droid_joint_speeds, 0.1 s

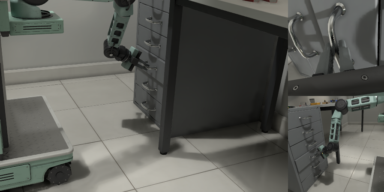R joints -10 89 30 89 25 -67 57, 811 139 43, 87 0 -50, 50 0 87, 12. Torso joints 318. Camera 18 -1446 619, 41 83 -39, 90 -43 5

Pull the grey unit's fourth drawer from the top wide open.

[-0.04, -0.02, 0.06, 0.57, 0.05, -0.46, 0.19, 1.00, 0.001]
